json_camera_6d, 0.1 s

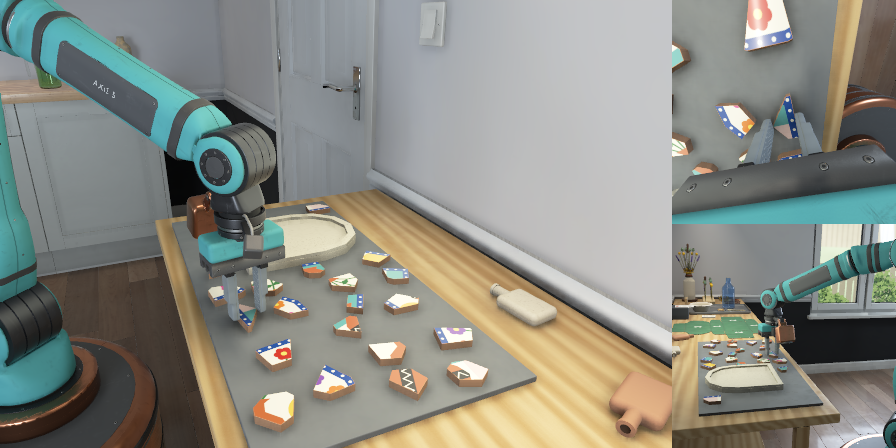R -131 122 748, 0 93 38, -83 21 -51, 31. Camera 1204, 0 -93 -38
{"arm": {"position": [-0.131, 0.122, 0.748], "rotation": [0.555, 0.311, -0.771, -0.832, 0.210, -0.514], "gripper": 0.031}}

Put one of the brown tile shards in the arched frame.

{"arm": {"position": [-0.132, 0.102, 0.747], "rotation": [0.525, 0.319, -0.789, -0.851, 0.198, -0.487], "gripper": 0.027}}
